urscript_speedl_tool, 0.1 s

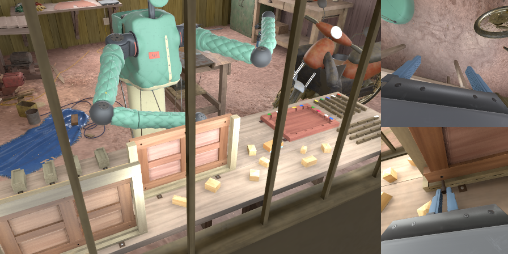R 117 1003 1318, 37 51 -78, -90 0 -43, 12. L 519 756 2231, 0 100 0, 86 0 51, 110. Base. Camera 1038, 0 54 84, 100 0 0

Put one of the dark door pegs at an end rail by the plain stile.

speedl(in_tool([0.043, -0.004, 0.067, -0.03, -0.06, 0.01]), a=5) # right
rq_move(255) # right
speedl(in_tool([0.000, 0.000, 0.000, 0.00, 0.00, 0.00]), a=5) # left
rq_move(0) # left
set_base([0.000, 0.000, 0.00])
